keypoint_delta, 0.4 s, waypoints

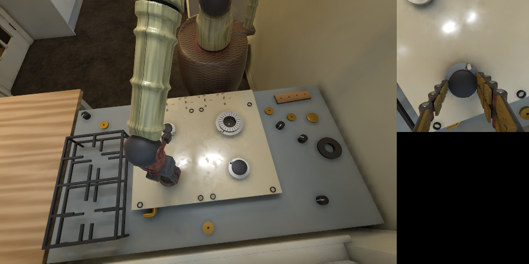R -137 655 136, 0 100 0, 97 0 -26, 55. Base. Camera 747, -3 91 42, 100 4 0

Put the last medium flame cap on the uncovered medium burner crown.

R500501500486500505513500497 B500500500
